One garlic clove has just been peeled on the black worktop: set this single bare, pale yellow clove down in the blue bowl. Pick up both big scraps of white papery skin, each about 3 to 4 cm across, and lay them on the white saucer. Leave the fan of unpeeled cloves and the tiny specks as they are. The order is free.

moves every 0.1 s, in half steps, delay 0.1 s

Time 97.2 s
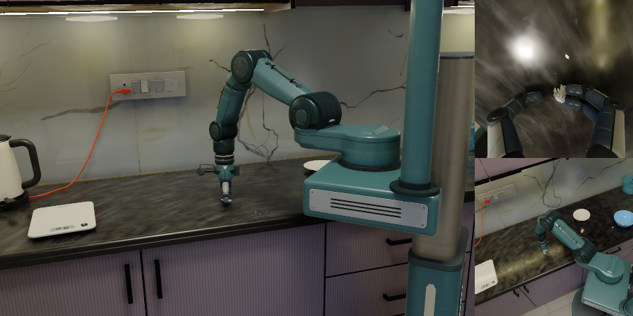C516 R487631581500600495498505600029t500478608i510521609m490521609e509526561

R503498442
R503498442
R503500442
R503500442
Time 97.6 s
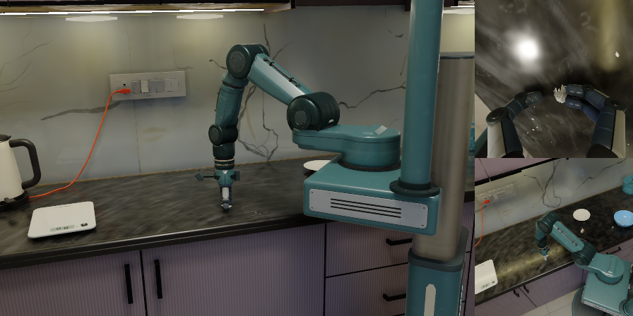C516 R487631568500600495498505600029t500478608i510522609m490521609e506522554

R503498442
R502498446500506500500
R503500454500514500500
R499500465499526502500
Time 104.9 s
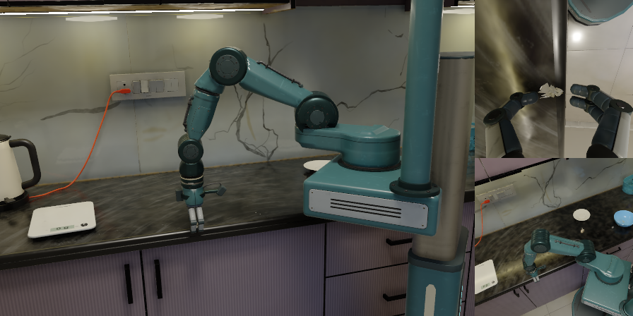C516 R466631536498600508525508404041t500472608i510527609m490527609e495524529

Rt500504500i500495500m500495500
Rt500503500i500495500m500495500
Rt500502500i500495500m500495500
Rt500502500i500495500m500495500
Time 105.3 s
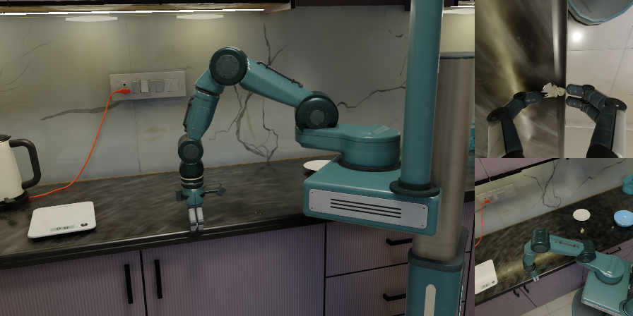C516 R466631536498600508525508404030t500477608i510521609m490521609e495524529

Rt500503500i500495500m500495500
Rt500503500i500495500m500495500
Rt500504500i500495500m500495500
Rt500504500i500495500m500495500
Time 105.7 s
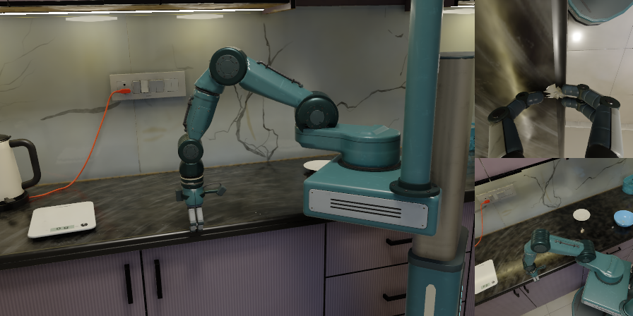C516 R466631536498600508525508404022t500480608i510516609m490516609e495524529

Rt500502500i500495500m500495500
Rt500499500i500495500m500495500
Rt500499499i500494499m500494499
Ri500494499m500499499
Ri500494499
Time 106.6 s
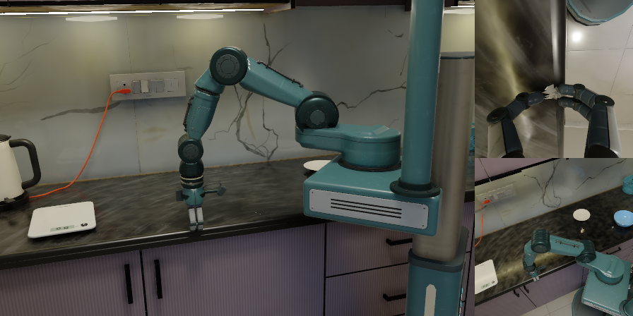C516 R466631536498600508525508404018t500480609i510512610m490512610e495524529

R503498503491500498500
R503498503487500497500
R502496501484500497500
R502492504
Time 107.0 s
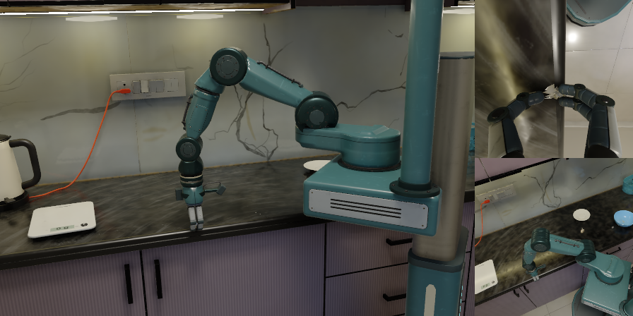C516 R466631536500600501526501403018t500480609i510513610m490512610e495524532

R501488508
R498486511
R497486516
R498486520
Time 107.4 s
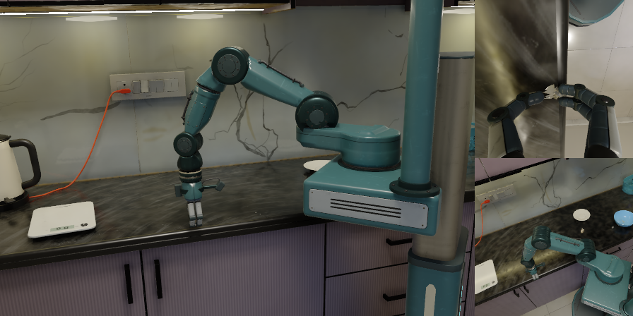C516 R466629538501600498526498403018t500480609i510513610m490512610e496524533

R499486523
hold
R502496504
hold
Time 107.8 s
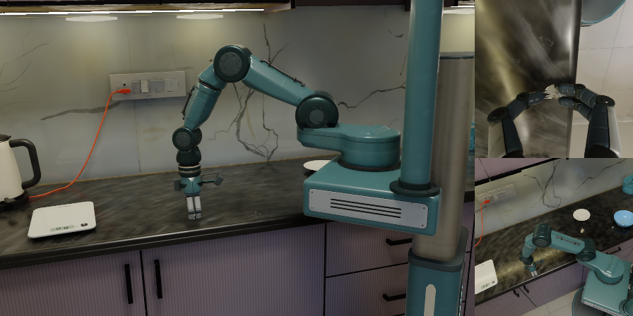C516 R465627541501600498525498403018t500480609i510513610m490512610e498523536

hold
R508474507500502500500
R517452515500504500500
R538458539500508500500
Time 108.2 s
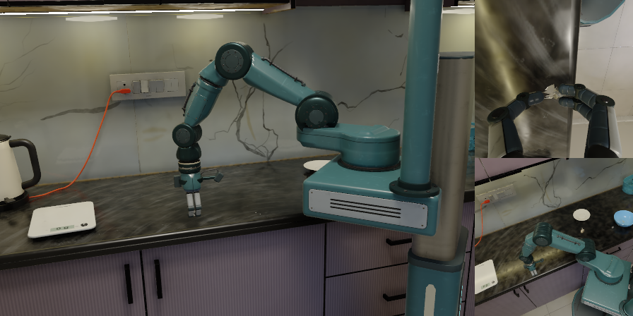C516 R465623542501600498524498403018t500480609i510513610m490512610e499521536

R556474560503514500500
R567486575504520501500
R572496579506522500500
R572500579506524500500
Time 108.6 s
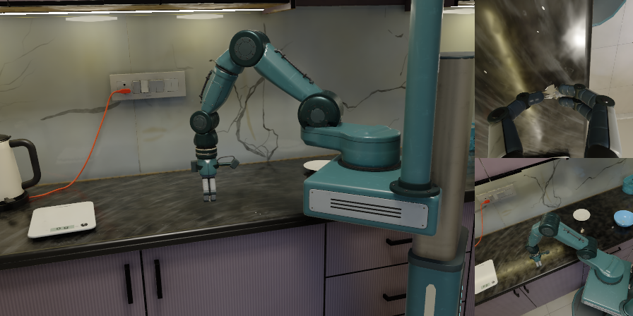C516 R478618556500600501513501401018t500480609i510513610m490512610e508514543

R570500578507524501500
R573498577507524501500
R573498577506524502500
R572498579506526502500
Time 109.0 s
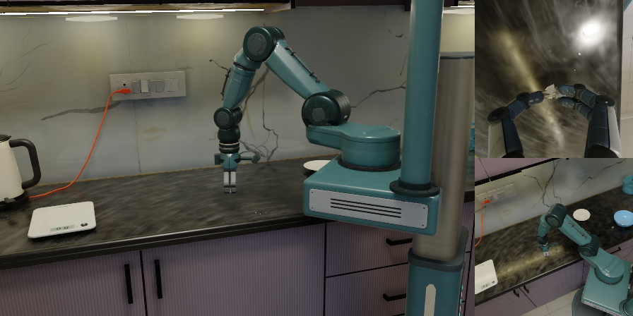C516 R493618573500600505494505400018t500480609i510513610m490512610e517512553

R572500579506524502500
R572500576506524502500
R572498576506524502500
R570498578507524501500
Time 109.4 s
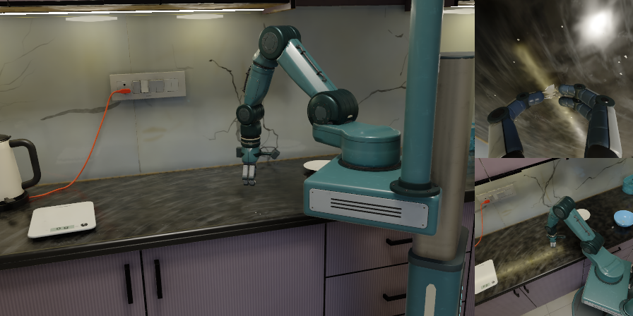C516 R509618591499600509475508403018t500480609i510513610m490512610e528512563

R570500578507524501500
R570500578507524504500
R572498576506524505500
R572498576506524505500
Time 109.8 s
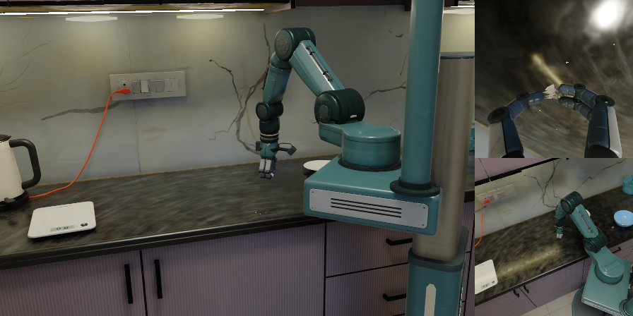C516 R524618608499599514458512410018t500480609i510513610m490512610e539513572

R572498576507524504500
R572498576507524504500
R569498576507524504500
R569498576506524505500
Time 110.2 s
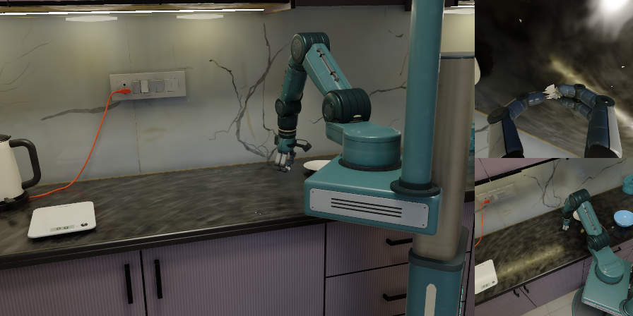C516 R540618626498598518442514420018t500480609i510513610m490512610e551517580

R572498576506522505500
R572498576506518505500
R570498575506514502500
R569498576504508501500
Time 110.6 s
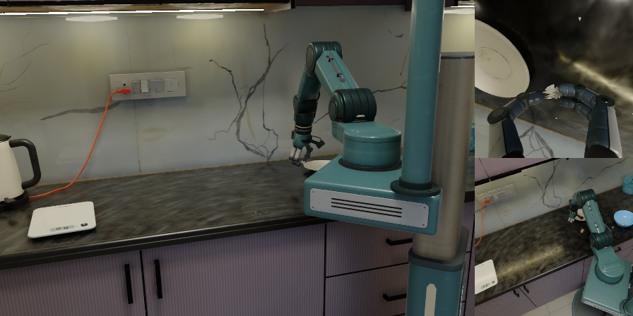C516 R556618643498598522430514430018t500480609i510513610m490512610e562523587

R567500575
R564506570
R558512564
R541522547
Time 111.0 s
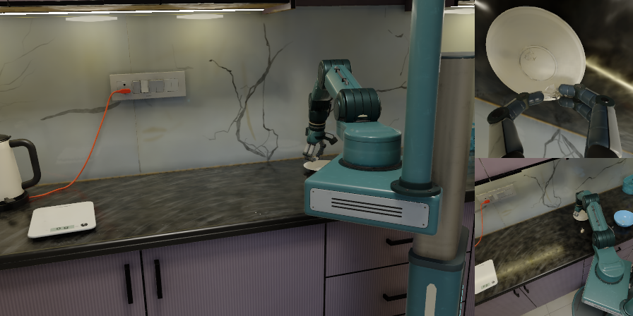C516 R570620659498597522428514432018t500480609i510513610m490512610e572536594

R524534527
R511534512
R503526503
R498514499
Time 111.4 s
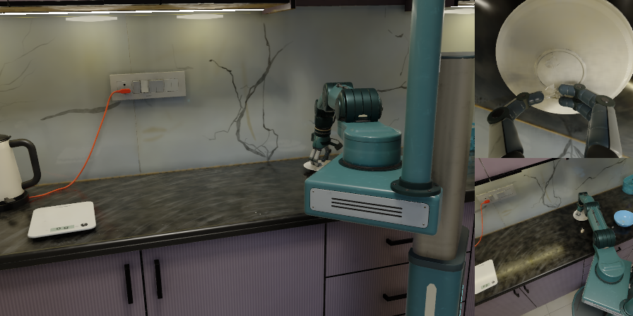C516 R575627665498597523428514432018t500480609i510513610m490512610e575554597

hold
hold
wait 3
R500496494
hold
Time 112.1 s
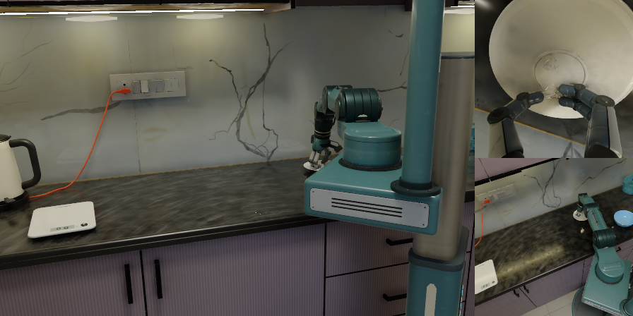C516 R575628665498597523428515432018t500480609i510513610m490512610e575556597

hold
R500498497
hold
Ri500498498
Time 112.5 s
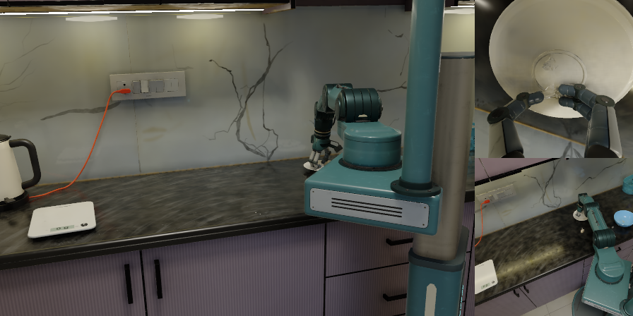C516 R575628665498597523428515432018t500480609i510513610m490512610e575555597

Rt500498500i500504499m500504499
Rt500493500i500512499m500512499
Rt500490500i500514499m500513499
Ri500514499m500514499
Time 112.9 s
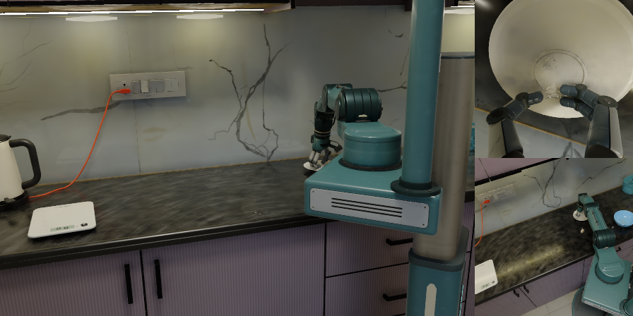C516 R575628665498597523428515432024t500478609i510516609m490516610e575555597

Ri500512499m500512499
Ri500509499m500510499
Ri500506500
Ri500501500
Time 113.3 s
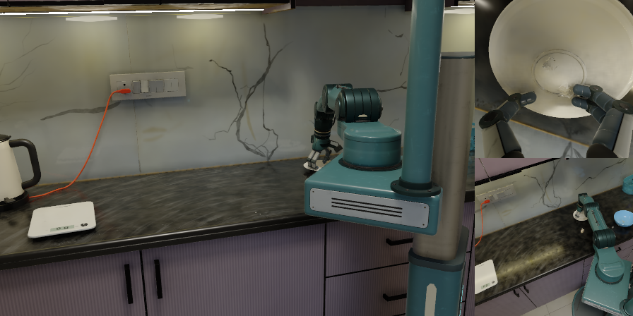C516 R575628665498597523428515432047t500470609i510532609m490531609e575555597

Ri500497501m500501500
R500496497i500496501m500499501
R500490497m500496501
R500484497i500498500m500495501
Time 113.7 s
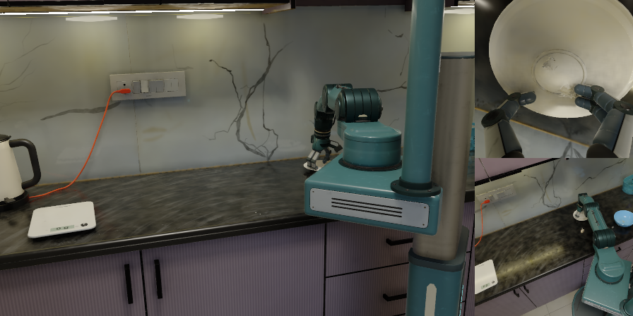C516 R575628665498597523428515432049t500470609i510531609m490534609e575555597

R501476496
R501478496m500498500
R501486496
hold
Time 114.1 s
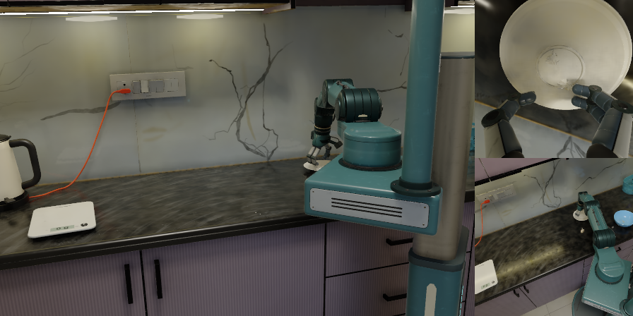C516 R575624665498597523428515432046t500470609i510530609m490530609e575551597

hold
R500498497
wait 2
R500476497t500497503i500506506m500506506
R500454494497500500500t500493509i500509512m500509512
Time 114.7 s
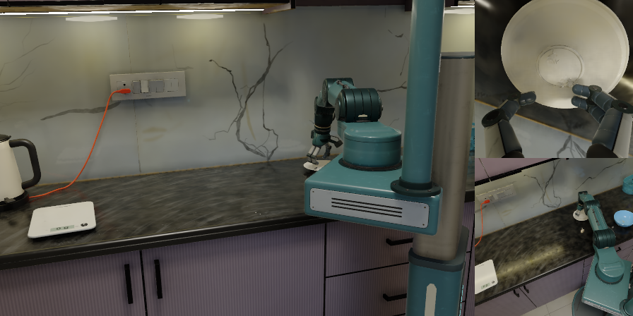C516 R575623665498597523428515432046t500470609i510530609m490529609e575551597

R499444486492500501500t500489511
R501438477489500501500t500491509
R501438466484500500500i500503503m500503503
R501440453482500500500
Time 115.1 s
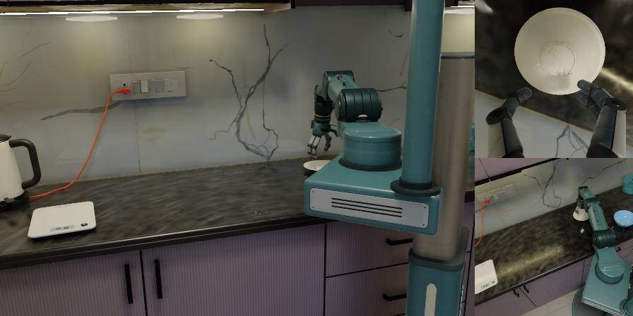C516 R575612663498598518428511431065t500459620i510539621m490539621e575544596

R499440438479500500500
R501440426479500500500m500501500
R501444429483500501500
R500454439487500499500
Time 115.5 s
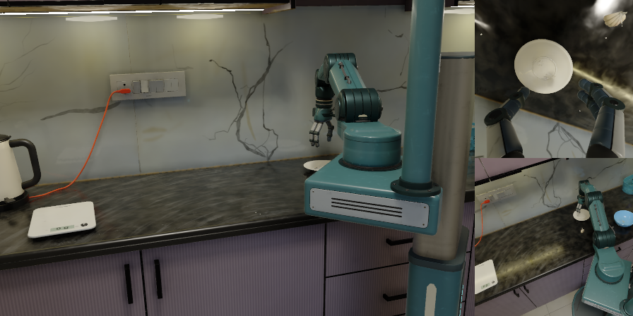C516 R574599651498600504428501431070t500457622i510541622m490541622e575530592

R500474463
hold
R500500497
hold
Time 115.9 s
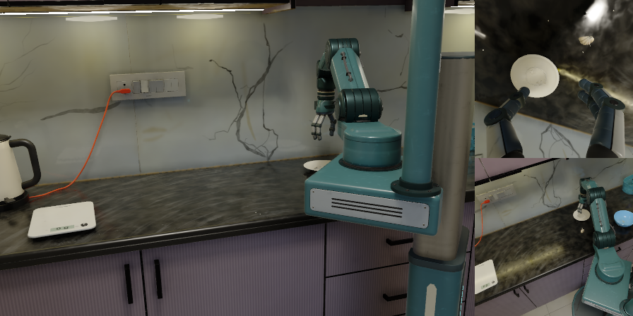C516 R575593643498600499428498431070t500458621i510542622m490542622e575522587

hold
hold
hold
hold
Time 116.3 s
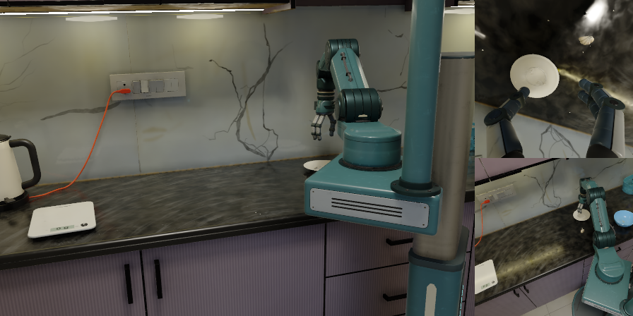C516 R574593643498600498428498431070t500458621i510542622m490542622e575522587

hold
hold
hold
hold
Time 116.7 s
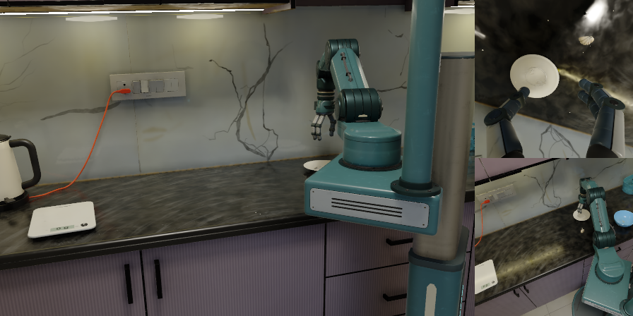C516 R575593643498600498428498431070t500458621i510542622m490542622e575522587

done
